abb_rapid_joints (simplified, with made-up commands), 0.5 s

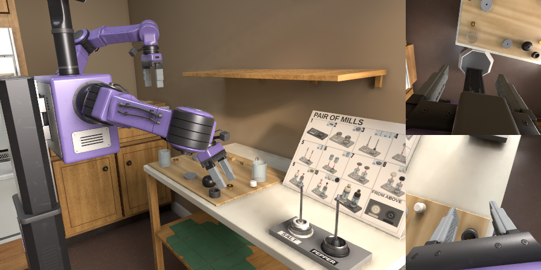R joints 63 76 97 133 -90 -121 -14, 398 -351 84, 20 -45 -87, -92 -40 0, 61. L joints 146 34 66 106 100 109 -153, 400 100 381, 0 0 -100, 0 -100 0, 94. Torso joints 732. Base. Camera -198 -1058 475, 57 79 -24, 80 -60 -5
T_ROB_R: MoveAbsJ [63.1,76.3,97.5,133.5,-90.4,-121.1,-13.7], v10, fine, tool0;
T_ROB_R: g_MoveTo 60.9;
T_ROB_L: MoveAbsJ [145.8,33.8,65.7,106.1,100.4,108.7,-153.0], v10, fine, tool0;
T_ROB_L: g_MoveTo 94.0;
Set_torso [731.7];
Set_base [0.0,0.0,0.0];

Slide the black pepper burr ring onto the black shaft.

T_ROB_R: MoveAbsJ [66.1,64.1,94.4,131.2,-79.6,-134.6,6.2], v150, fine, tool0;
T_ROB_L: MoveAbsJ [145.7,33.8,65.8,106.1,100.4,108.7,-152.9], v10, fine, tool0;
